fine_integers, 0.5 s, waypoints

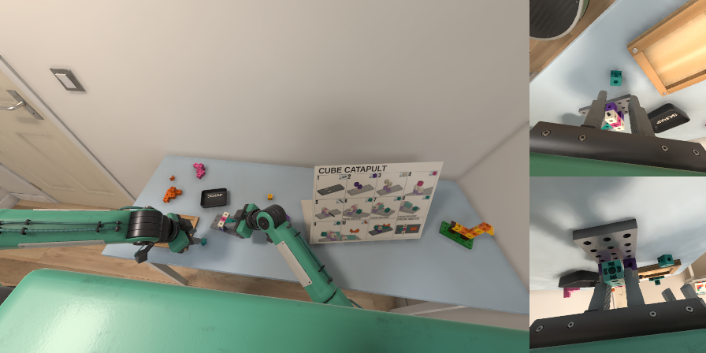R 443 175 823, 18 75 -64, -97 23 0, 19. L 363 276 854, 29 -23 -93, 73 68 6, 32. Base. Head 6 50. Camera 129 11 1486, 64 7 -77, 11 -99 0
44305,17502,82308,-14694,18524,6877,1940,36326,27562,85442,11260,25296,-1346,3200,0,0,0,1099,8729

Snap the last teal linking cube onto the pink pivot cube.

44338,17496,82299,-14691,18522,6875,5,35152,28113,83203,9462,25480,-1917,3200,-4,-2,0,1101,8729
